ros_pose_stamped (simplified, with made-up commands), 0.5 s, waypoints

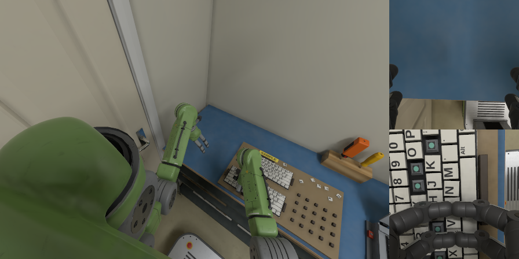R 470 -5 17, 0 -21 -98, -100 4 -1, 0, tips 18 -8 129, 18 4 128, -18 7 126, -18 -6 126. L 487 332 134, 21 0 -98, 0 -100 0, 126, tips 18 74 147, 18 -74 147, -18 -74 147, -18 74 147. Base. Camera 94 46 793, 54 38 -75, 58 -81 0
right_pose: {position: {x: 0.4704, y: -0.0048, z: 0.0172}, orientation: {x: 0.689, y: -0.716, z: 0.077, w: 0.075}}
right_gripper: {position: 0.0000}
right_thumb: {thumb_x: 0.0184, thumb_y: -0.0078, thumb_z: 0.1287}
right_index: {index_x: 0.0184, index_y: 0.0044, index_z: 0.1277}
right_middle: {middle_x: -0.0184, middle_y: 0.0071, middle_z: 0.1263}
right_ring: {ring_x: -0.0184, ring_y: -0.0058, ring_z: 0.1262}
left_pose: {position: {x: 0.4874, y: 0.3323, z: 0.1340}, orientation: {x: 0.995, y: 0.000, z: 0.104, w: 0.000}}
left_gripper: {position: 0.1261}
left_thumb: {thumb_x: 0.0184, thumb_y: 0.0740, thumb_z: 0.1466}
left_index: {index_x: 0.0184, index_y: -0.0740, index_z: 0.1466}
left_middle: {middle_x: -0.0184, middle_y: -0.0740, middle_z: 0.1466}
left_ring: {ring_x: -0.0184, ring_y: 0.0741, ring_z: 0.1465}
base: {forward: 0.0000, left: 0.0000, turn_left: 0.000}

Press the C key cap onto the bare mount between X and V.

right_pose: {position: {x: 0.4691, y: -0.0066, z: 0.0130}, orientation: {x: 0.689, y: -0.716, z: 0.079, w: 0.082}}
right_gripper: {position: 0.0043}
right_thumb: {thumb_x: 0.0184, thumb_y: -0.0101, thumb_z: 0.1306}
right_index: {index_x: 0.0184, index_y: 0.0103, index_z: 0.1308}
right_middle: {middle_x: -0.0184, middle_y: 0.0128, middle_z: 0.1336}
right_ring: {ring_x: -0.0184, ring_y: -0.0144, ring_z: 0.1338}
left_pose: {position: {x: 0.4887, y: 0.3324, z: 0.1336}, orientation: {x: 0.995, y: 0.000, z: 0.104, w: 0.000}}
base: {forward: 0.0001, left: 0.0001, turn_left: 0.000}
